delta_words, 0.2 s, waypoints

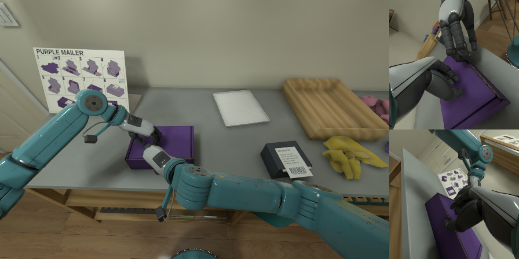R -128 450 255, -25 89 38, -65 -45 61, 34, tips 15 22 124, 21 71 125, 4 72 126. L -166 458 341, 0 99 14, -100 0 -2, 20, tips 15 -29 124, 21 -65 126, 4 -65 125. Base. Head 0 49. Camera 1353, 0 75 66, 100 0 0

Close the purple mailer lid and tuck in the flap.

R right 6 near 2 tipnear 3 ccw 4 tipright 4 open 1t500499500i500501500m500500500 L down 5 tipaway 0 open 1t500500500i500499500m500500500 B500500500
